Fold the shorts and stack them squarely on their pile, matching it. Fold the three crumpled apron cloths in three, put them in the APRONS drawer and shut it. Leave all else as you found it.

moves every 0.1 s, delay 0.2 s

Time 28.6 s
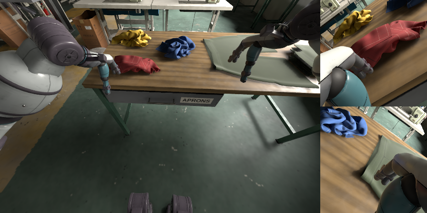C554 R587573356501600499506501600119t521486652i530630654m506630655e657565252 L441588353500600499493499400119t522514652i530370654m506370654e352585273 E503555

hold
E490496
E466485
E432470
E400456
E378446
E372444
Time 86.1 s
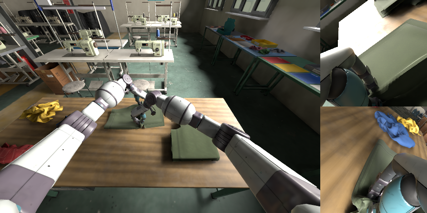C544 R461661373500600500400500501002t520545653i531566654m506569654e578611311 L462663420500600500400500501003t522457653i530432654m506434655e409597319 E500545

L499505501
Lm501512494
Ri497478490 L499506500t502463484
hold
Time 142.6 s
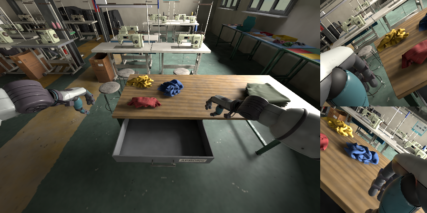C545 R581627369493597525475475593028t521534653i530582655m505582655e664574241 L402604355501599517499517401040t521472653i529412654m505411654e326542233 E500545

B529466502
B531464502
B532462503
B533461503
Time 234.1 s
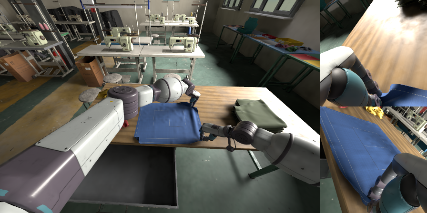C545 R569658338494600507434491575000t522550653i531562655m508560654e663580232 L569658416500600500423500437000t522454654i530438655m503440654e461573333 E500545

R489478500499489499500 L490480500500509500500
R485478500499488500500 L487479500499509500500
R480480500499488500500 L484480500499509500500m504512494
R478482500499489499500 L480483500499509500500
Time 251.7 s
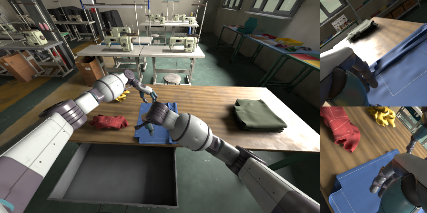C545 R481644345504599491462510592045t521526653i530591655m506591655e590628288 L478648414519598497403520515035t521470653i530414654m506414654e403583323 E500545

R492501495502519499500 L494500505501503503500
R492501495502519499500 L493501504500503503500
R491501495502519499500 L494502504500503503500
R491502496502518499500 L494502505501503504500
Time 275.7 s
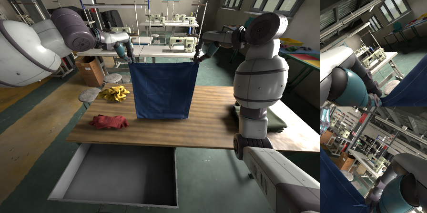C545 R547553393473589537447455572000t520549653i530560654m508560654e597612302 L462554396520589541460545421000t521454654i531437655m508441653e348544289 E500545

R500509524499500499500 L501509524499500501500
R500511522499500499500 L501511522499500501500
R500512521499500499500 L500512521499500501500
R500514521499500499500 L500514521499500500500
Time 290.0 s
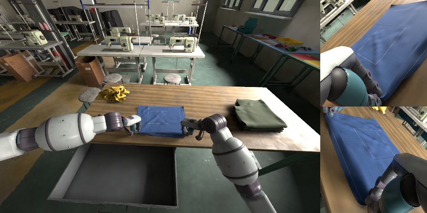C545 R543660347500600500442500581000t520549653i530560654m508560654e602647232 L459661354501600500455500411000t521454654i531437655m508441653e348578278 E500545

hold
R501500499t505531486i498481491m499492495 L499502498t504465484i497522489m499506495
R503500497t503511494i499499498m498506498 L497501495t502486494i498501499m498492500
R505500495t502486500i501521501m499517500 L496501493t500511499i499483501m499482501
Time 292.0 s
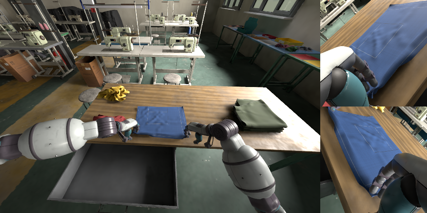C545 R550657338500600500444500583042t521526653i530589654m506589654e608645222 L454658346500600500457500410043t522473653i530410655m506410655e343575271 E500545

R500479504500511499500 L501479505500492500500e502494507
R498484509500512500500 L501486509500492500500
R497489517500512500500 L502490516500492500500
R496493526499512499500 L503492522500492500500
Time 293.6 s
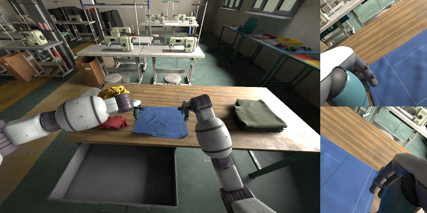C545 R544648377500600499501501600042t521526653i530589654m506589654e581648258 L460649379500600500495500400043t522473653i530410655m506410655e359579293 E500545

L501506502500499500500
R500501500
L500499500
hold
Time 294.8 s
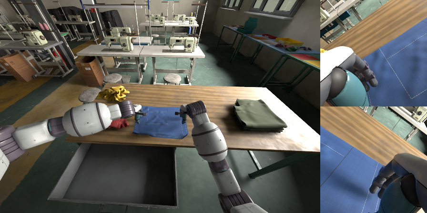C545 R542659378499600500504500600042t521526653i530589654m506589654e579651254 L459660378500600500497500400043t522473653i530410655m506410655e361585292 E500545

R500506500 L501505500501500500500
R500505499 L501505500
hold
R500504500m500501501
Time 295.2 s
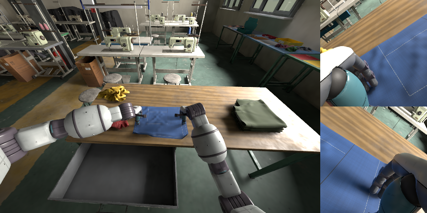C544 R543662378500600501504499600042t521526653i530589654m506588654e578651253 L459663378500600501497501400042t521473653i530411655m506411654e362587292 E500545

hold
L500504500
Li500501500
Rm500501502 L500503500
Lm500500501
hold
R500504500
Rm500502501
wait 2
Rt500504500i500497500m500497501 Lt500497500i500503500m500504500
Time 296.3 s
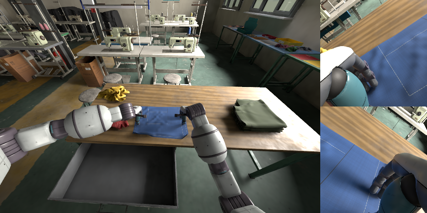C544 R543661378500600501504499600042t521526653i530589654m506589654e579651253 L460663378500600501497501400042t521473653i530411655m506411655e362587291 E500545

Rt500505500i500496500m500496500 L500504500t500495500i500505500m500505500
Rt500505500i500496500m500495500 Li500505500m500505500
Rt500504500i500496500m500495500 Lt500495500i500505500m500505500
Rt500504500i500495500 Lt500495500i500505500m500505500
Rt500504500m500496501 Li500505500m500505500
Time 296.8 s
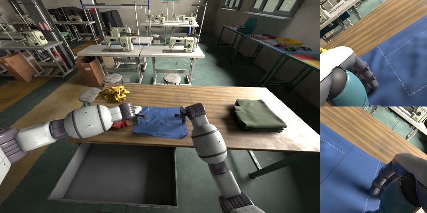C544 R543662378500600501504499600033t521531653i530585654m506585654e578651253 L460663378500600501497501400034t521471653i530416655m506416654e362587291 E500545

Rt500504500i500495500m500496501 Lt501495500i500505500m500505500
Rt500504500i500495500m500496500 Lt501494500i500505500m500505500
Rt500504500i500495500m500496500 Li500505500m500505500
Rt500505500i500495500m500496500 Lt500494500i500506500m500505500
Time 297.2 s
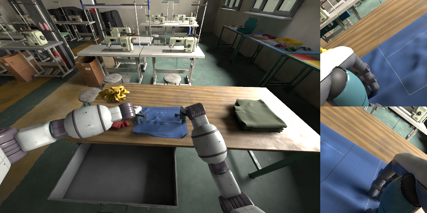C544 R543661378500600501504499600023t522536653i530580655m506579654e578651253 L460663378500600500497500400024t521467654i530423655m506422654e362587291 E500545

Rt500505500i500494500m500496501 L500503501t500493500i500506500m500505500
Rt500506500i500494500m500496501 Lt500493500i500506500m500505500
Rt500507499i500493499m500495500 L499504501t500493499i500506499m500505500
Rt500502499i500493499m500494499 Lt500492499i500507499m500505500
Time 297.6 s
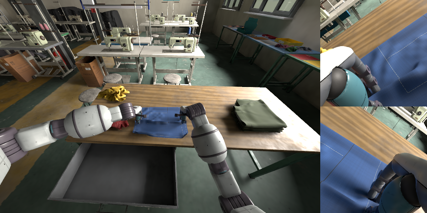C544 R543661378500600501504499600017t521538654i530576655m506576655e578651253 L460663378500600500497500400014t521462654i530429655m506427654e362587292 E500545

Ri500494500m500494500 Li500506500m500505500
Ri500495500 Lt500494500m500505500
Ri500494500m500496500 Lt500494500i500505499m500505500
R500504500i500493499m500495500 L500505500t500497499i500503499m500501500
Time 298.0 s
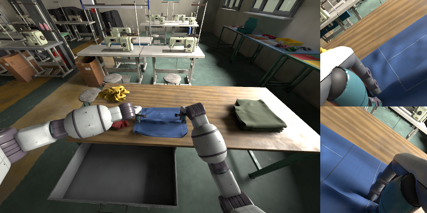C544 R542661378500600500504500600009t521540653i530568655m506570654e578651253 L459663378500600501497501400002t521457654i530435655m506433654e362587291 E500545

Rm500495500 Lt501483494i499513495m500505497
Rm500495500 Lt503469488i499521491m501510495
Rt501509498i500494498m500498499 L499504500t505459482i498527487m501514493
Rt502523493i499486494m500494496
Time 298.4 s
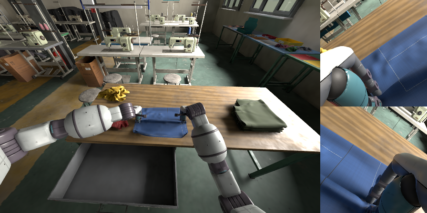C544 R542661378500600500504500600005t521538654i530563655m506565655e578651253 L460663378500600501497501400000t521456654i529437655m506435654e362587291 E500545

Rt504536486i498478489m501490494
Rt504537484i498477488m501490494
hold
hold
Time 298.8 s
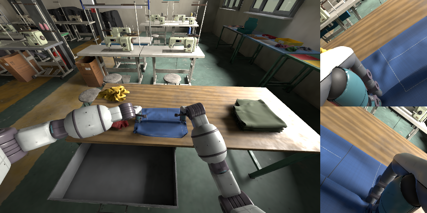C544 R542662378500600500504500600000t522542653i530561654m506562653e578651253 L460663378500600501497501400000t521455654i531438655m505437653e362587291 E500545

Rt504536485m500491496 L499504500
R500504500i497476488
Rm501490495
Rt504537484 L499505500
Rm501490495
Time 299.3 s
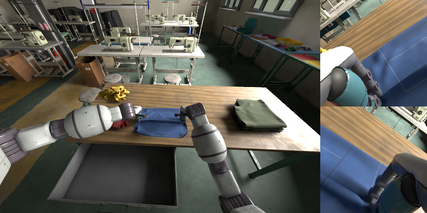C544 R542662378499600500504500600000t522543653i531561654m505561653e578651253 L460663378500600501497501400000t521455654i531438655m505437653e362587291 E500545

R500505501
hold
hold
R501504500
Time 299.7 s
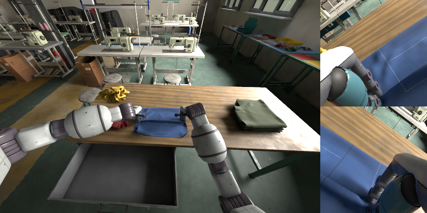C544 R542662378499600500504500600000t522543653i531561654m505561653e578651253 L460663378500600501497501400000t521455654i531438655m505437653e362587291 E500545

hold
R500504501 L499504500
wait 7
R500498500 L499499500
R500491500501500499500 L499492500500500500500
R500482500503500499500 L499482500502500500500
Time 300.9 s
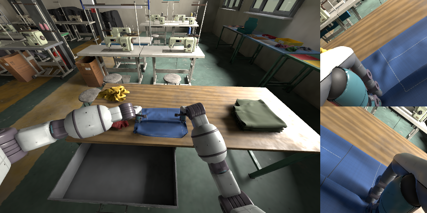C544 R542662378499600500504500600000t522543653i531561654m505561653e578651253 L460663378500600501497501400000t521455654i531438655m505437653e362587291 E500545

R500475500503499500500 L500475500
R500470499503499500500 L500470499502500500500
R501468499503499500500 L500468499503500500500e494486501
R500468499503499500500 L499467500504501500500e493484500
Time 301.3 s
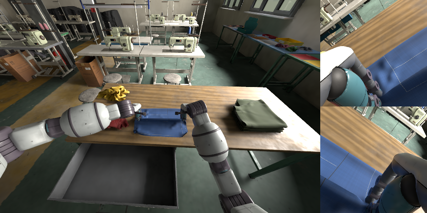C545 R542653378500600503503497600000t522543653i531561654m505561653e579651254 L460655378500600503497503400000t521454654i531438655m505438653e360585291 E500545

R500467499503498500500 L500467499503502500500
R500466499504497500500 L500467499503503500500
R500467499504497500500 L499467499504503500500
R500467499504497500500 L500468498504503500500
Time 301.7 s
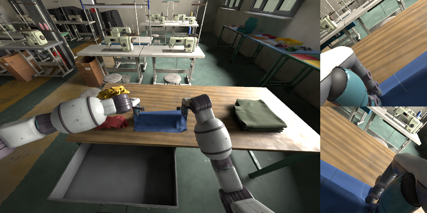C545 R542640378500600509501491600000t522543653i531561654m505561653e580649258 L460641378500600508495508400000t521454654i531438655m505438653e358580290 E500545

R500467499503497500500 L500467499503503500500e493485499
R501471500503497500500 L500470500503503500500e494485500
R501474500503498500500 L499474500503502500500e494488499
R501480500502498500500 L500481499502502500500e496492498
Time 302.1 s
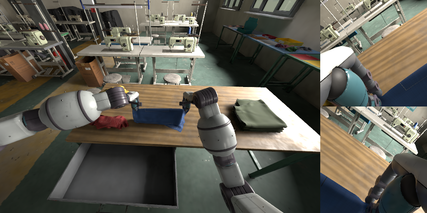C545 R542626377499599514497486599000t522543653i531561654m505561653e582647263 L460627378501599514491514401000t521454654i531438655m505438653e355575290 E500545

R500485499 L499485500
R500492500501499500500 L500491500501501500500
hold
hold
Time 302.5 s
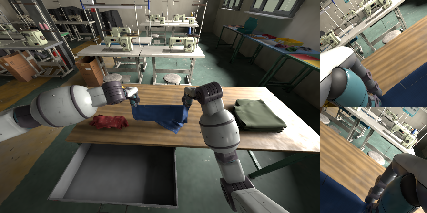C545 R542618378499599517494483598000t522543653i531561654m505561653e583645267 L460619378501599516488516402000t521454654i531438655m505438653e353571289 E500545

hold
hold
hold
hold
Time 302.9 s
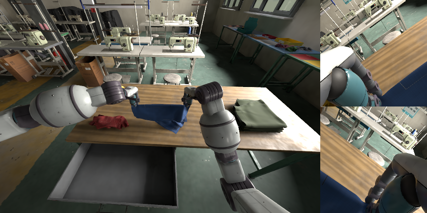C545 R542618378499598518494482598000t522543653i531561654m505561653e583645267 L460619378502599517488517402000t521454654i531438655m505438653e353571289 E500545

hold
hold
hold
hold
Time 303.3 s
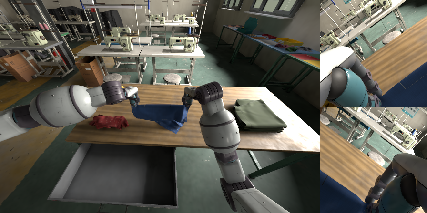C545 R542618378499598518494482598000t522543653i531561654m505561653e583645267 L460619378502599517488517402000t521454654i531438655m505438653e353571289 E500545

hold
hold
hold
hold
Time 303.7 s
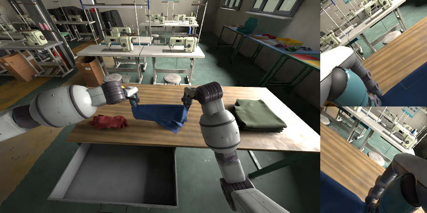C545 R542618378499598517494482598000t522543653i531561654m505561653e583645267 L460619378502599517488517402000t521454654i531438655m505438653e353571289 E500545

hold
hold
hold
R502493500 L501500501500500497500
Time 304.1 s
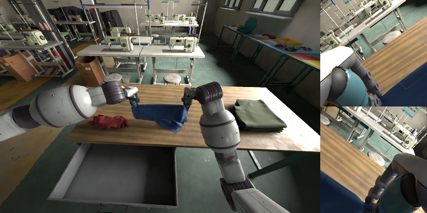C545 R542618378499598517494482598000t522543653i531561654m505561653e583645267 L460619378502599517488517402000t521454654i531438655m505438653e353571289 E500545

R503486500501500499500 L504500502499500495500
R505478501503500499500 L506500502498501493500
R506474501503500498500 L508501503498501491500
R507468501503500498500 L509501504498501489500
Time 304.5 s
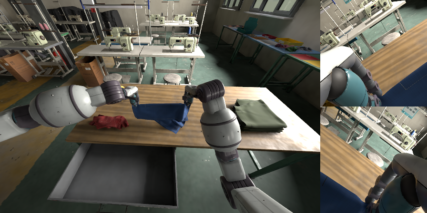C545 R544613378500598519494481598000t522543653i531561654m505561653e584643269 L461619379507599515489516402000t521454654i531438655m505438653e353571289 E500545

R506465502503500498500 L511501504497501487500
R506465502503500498500 L511500504497501487500
R505464502504500498500 L511500504498501487500
R502463502504500498500 L511501504498501487500
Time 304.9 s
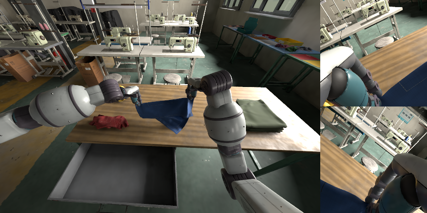C545 R546599379503597524493476597000t522543653i531561654m505561653e585638277 L466619380524596511490514401000t521454654i531438655m505438653e352573287 E500545

R500463502504500498500 L511501503498501486500e498503496
R498464502503500498500 L511501504498501486500
R496464503504499498500 L511501504498501486500
R493464503504499498500 L511501504497501486500
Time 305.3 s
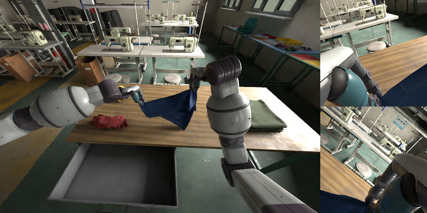C545 R547586380505596529493472596000t522543653i531561654m505561653e586633284 L471619381539592508491512401000t520454654i531438655m505438653e352574286 E500545

R491464503504500498500 L511501504497501486500
R488465503504500498500 L511501504498501486500
R486465504504500498500 L512502504498501486500
R483466503504500498500 L512502504497500485500
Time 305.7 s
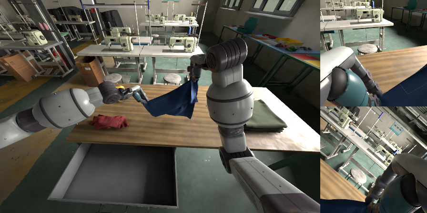C545 R544571381508594534491467594000t522543653i531561654m505561653e584626295 L476619383556583504492510401000t520454654i531438655m505438653e352577284 E500545

R482466504504500498500 L513502504497500484500
R480469504504500498500 L513503504498500484500
R478470504505500498500 L514502504498500484500
R475472503505500498500 L514502504497500484500e505509502
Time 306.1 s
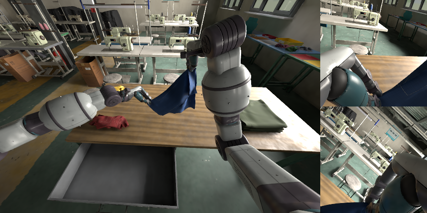C545 R537557383511591539490462592000t522543653i531561654m505561653e580617305 L482619384572569500493507400000t520454654i531438655m505438653e353581284 E500545

R475475503505500498500e488479518 L514502504497501484500
R474478504505501498500e501475517 L514503505498500484500
R473481504505500498500e504475515 L515502504498500484500
R473484504505500498500e495481513 L517503503497500484500
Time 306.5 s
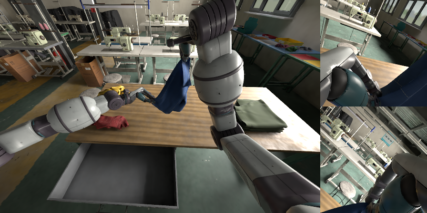C545 R527545385514588545489456589000t522543653i531561654m505561653e575608314 L489618386586551497494505400000t520454653i531438655m505438653e356585284 E500545

R473487504505500498500e488487510 L516502504497499484500
R475490504505500499500e494486509 L513503504498499486500e511513504
R479493503504500499500e503484508 L511502504498499488500e514531495
R484494502503500499500e504485507 L511501502498500491500e517541488
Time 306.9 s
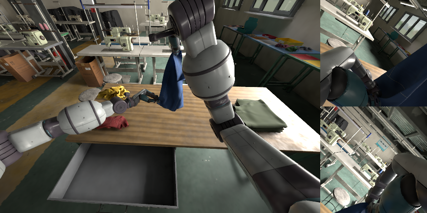C545 R515539387517584551488450586000t522543653i531561654m505561653e573598320 L496619388596529497496502400000t520454653i531439655m505438653e360589288 E500545

R487495501503500500500e499491505 L509501501499500492500e517539487
R491496501 L505499501500500494500e512526490
Le506513495
L500499501500499499500
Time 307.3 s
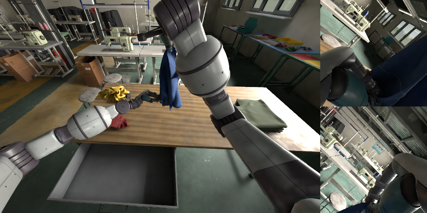C545 R510536388518582554488447584000t522543653i531561654m505561653e574594323 L499619389598519496496500400000t520454653i531439655m505438653e365601284 E500545

hold
hold
hold
hold
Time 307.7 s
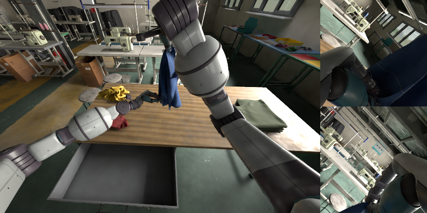C545 R509536388518582554488447584000t522543653i531561654m505561653e573594323 L499619389598517497497500400000t520454653i531439655m505438653e366603283 E500545

R499500500
hold
R500500500500500499500
hold
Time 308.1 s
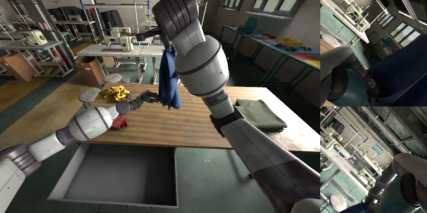C545 R509536388518582554488447584000t522543653i531561654m505561653e573594323 L499619389598517497497500400000t520454653i531439655m505438653e367603283 E500545

hold
hold
hold
hold
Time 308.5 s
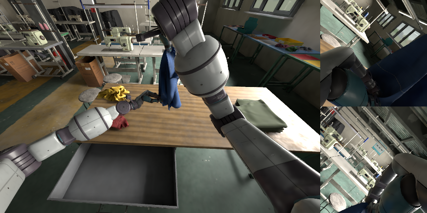C545 R509536388519582554488447584000t522543653i531561654m505561653e573593323 L499619389598517497497500400000t520454653i531439655m505438653e366603283 E500545

hold
hold
hold
hold
